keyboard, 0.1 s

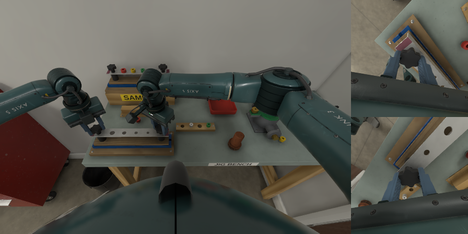R -57 443 330, 4 100 3, -81 2 58, 35. L -296 440 326, -1 100 1, 81 0 59, 35. Base. Head 0 49. Camera 555, 0 75 66, 100 0 0

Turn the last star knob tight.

R> e12 x35 L> a1 e9 x35
